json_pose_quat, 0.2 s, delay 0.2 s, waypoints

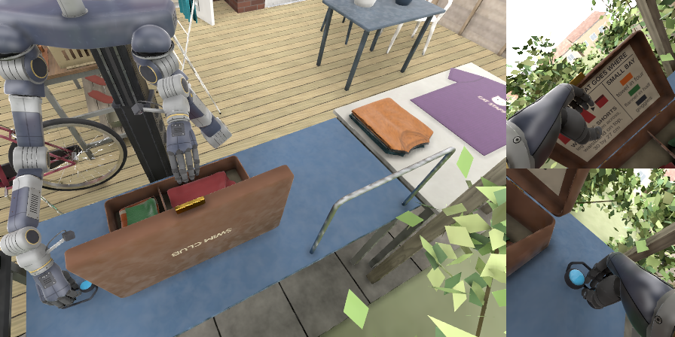R 646 -74 862, -2 5 -100, 87 50 0, 8, tips 15 30 124, 20 54 125, 4 53 124, -13 56 121, -28 52 109. L 439 303 1202, 40 7 -91, -90 -15 -41, 45, tips 15 -17 124, 21 -77 126, 4 -77 125, -13 -77 122, -28 -79 109. Base. Camera 897 463 1806, -61 5 -79, 5 100 2
{"right": {"position": [0.646, -0.074, 0.862], "rotation": [0.022, -0.502, -0.864, -0.013], "gripper": 0.008, "thumb": [0.015, 0.030, 0.124], "index": [0.020, 0.054, 0.125], "middle": [0.004, 0.053, 0.124], "ring": [-0.013, 0.056, 0.121], "little": [-0.028, 0.052, 0.109]}, "left": {"position": [0.439, 0.303, 1.202], "rotation": [0.159, -0.745, 0.633, -0.134], "gripper": 0.045, "thumb": [0.015, -0.017, 0.124], "index": [0.021, -0.077, 0.126], "middle": [0.004, -0.077, 0.125], "ring": [-0.013, -0.077, 0.122], "little": [-0.028, -0.079, 0.109]}, "base": [0.000, 0.000, 0.000]}

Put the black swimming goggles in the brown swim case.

{"right": {"position": [0.637, -0.063, 0.892], "rotation": [0.023, -0.498, -0.867, -0.010], "gripper": 0.000, "thumb": [0.014, 0.042, 0.120], "index": [0.020, 0.048, 0.123], "middle": [0.004, 0.050, 0.123], "ring": [-0.012, 0.053, 0.120], "little": [-0.027, 0.053, 0.109]}, "left": {"position": [0.438, 0.303, 1.202], "rotation": [0.155, -0.742, 0.638, -0.135], "ring": [-0.013, -0.077, 0.121], "little": [-0.027, -0.078, 0.110]}}
